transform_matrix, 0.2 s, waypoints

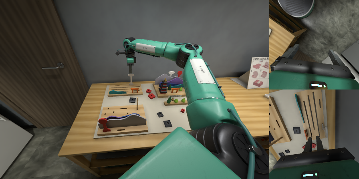R 697 -399 212, -1 1 -100, 87 -49 -1, 16. L 432 364 255, 0 0 -100, 0 100 0, 110. Base. Head -34 39. Camera 125 -48 566, 64 -44 -63, -57 -82 0
right matrix: 0.494 0.869 -0.005 0.697 0.869 -0.494 0.013 -0.399 0.009 -0.011 -1.000 0.212; gripper: 0.016
left matrix: -1.000 -0.001 0.002 0.432 -0.001 1.000 -0.002 0.364 -0.002 -0.002 -1.000 0.255; gripper: 0.110
base: 0.000 0.000 0.000
head: -0.601 0.681

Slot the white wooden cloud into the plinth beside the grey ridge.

right matrix: 0.497 0.868 0.001 0.728 0.868 -0.497 0.006 -0.423 0.006 -0.002 -1.000 0.204
